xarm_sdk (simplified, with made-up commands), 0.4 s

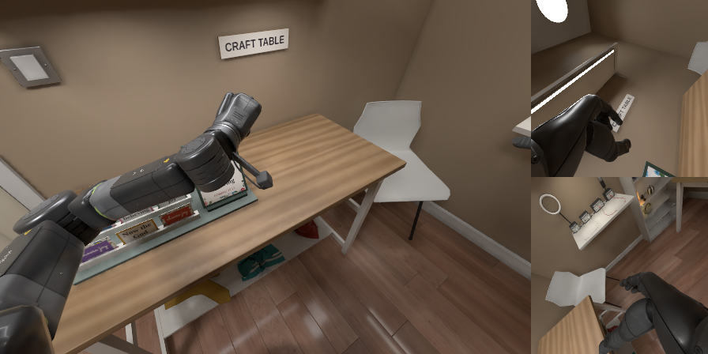R 429 -317 351, 84 25 -47, 4 -91 -42, 96, tips 15 -12 123, 21 106 124, 4 106 125, -13 107 122, -28 104 102. L 572 175 295, 80 30 -51, -59 40 -69, 16, tips 15 -25 124, 15 -68 125, 6 -44 75, -10 -40 66, -21 -39 59. Base. Camera 119 18 537, 72 18 -67, 22 -98 -2
right.set_servo_cartesian([429.2, -316.6, 350.8, -138.5, -50.8, -32.0])
right.set_gripper_position(850)
right.move_thumb(14.9, -12.0, 123.1)
right.move_index(21.1, 105.6, 124.2)
right.move_middle(3.9, 106.3, 125.3)
right.move_ring(-12.6, 106.7, 121.6)
right.move_little(-28.2, 104.4, 102.2)
left.set_servo_cartesian([572.2, 174.7, 294.9, -126.4, 30.3, -89.8])
left.set_gripper_position(143)
left.move_thumb(15.1, -24.9, 124.5)
left.move_index(15.0, -68.2, 125.2)
left.move_middle(6.3, -43.7, 74.7)
left.move_ring(-9.8, -40.5, 66.0)
left.move_little(-20.9, -39.4, 59.5)
base.move(0.0, 0.0, 0.0)

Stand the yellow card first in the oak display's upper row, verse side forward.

right.set_servo_cartesian([429.2, -316.5, 351.3, -138.5, -50.8, -31.9])
left.set_servo_cartesian([557.9, 166.6, 275.0, -122.6, 43.6, -99.1])
left.set_gripper_position(146)
left.move_thumb(15.2, -24.9, 124.5)
left.move_index(15.6, -68.8, 125.5)
left.move_middle(6.2, -44.1, 74.3)
left.move_ring(-9.9, -40.7, 66.0)
left.move_little(-20.6, -39.4, 59.5)
base.move(-0.1, -0.1, 0.0)
